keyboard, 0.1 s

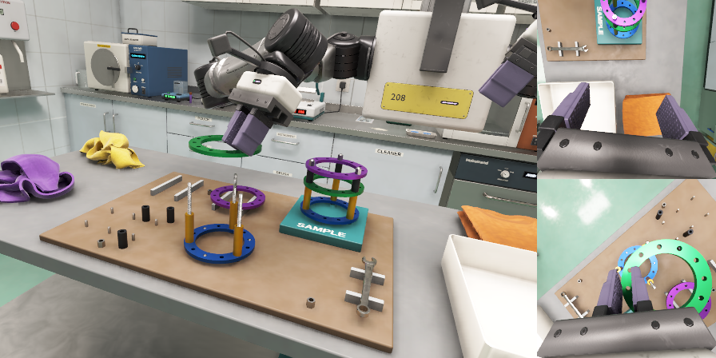R -32 122 490, -42 84 -35, -64 0 76, 16. L 353 21 532, -39 89 22, 51 2 86, 94. Camera 317, 3 34 94, 100 -8 0

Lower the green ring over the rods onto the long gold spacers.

R> d3 f11 s5 x16
